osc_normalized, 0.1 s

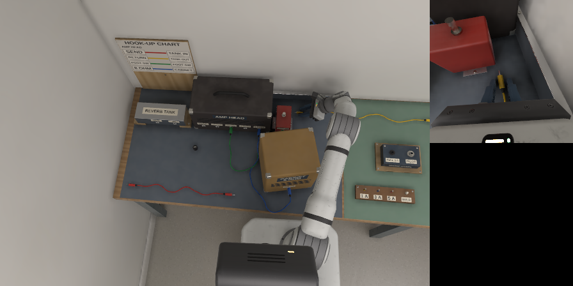R 708 -35 16, 11 65 -75, 99 -16 0, 24. Base. Camera -47 175 1609, 34 11 -93, 7 -99 -10

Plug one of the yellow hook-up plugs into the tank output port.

[0.000, 0.000, 0.000, 0.000, 0.000, 0.000, 1.00, 0.000, 0.000, 0.000]
